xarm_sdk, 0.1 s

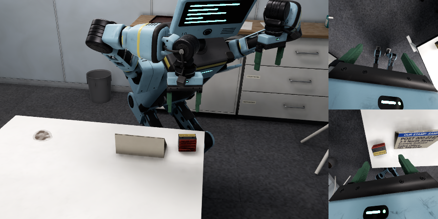R 519 -306 169, -1 1 -100, -50 -86 -1, 82. L 503 110 243, 0 0 -100, 0 -100 0, 110. Camera 1267 -873 652, -74 49 -46, 54 84 2
right.set_servo_cartesian([518.9, -306.1, 168.7, -179.6, 0.6, -30.1])
right.set_gripper_position(634)
left.set_servo_cartesian([502.9, 109.6, 243.5, 180.0, 0.0, 0.1])
left.set_gripper_position(850)

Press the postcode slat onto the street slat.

right.set_servo_cartesian([517.9, -307.4, 174.8, -179.7, 0.6, -30.1])
left.set_servo_cartesian([503.2, 109.7, 243.3, 180.0, 0.0, 0.0])
